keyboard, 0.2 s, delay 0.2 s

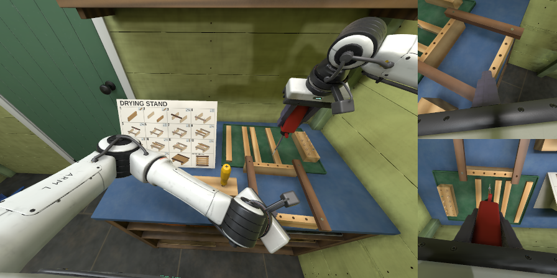R 271 297 374, 7 94 34, -98 0 19, 42. L 200 478 145, 55 79 28, 46 0 -89, 0. Base. Head 5 45. Camera 1357, 0 71 71, 100 0 0

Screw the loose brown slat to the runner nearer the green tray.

R> a35 f7 s6 x10 L> a2 f4
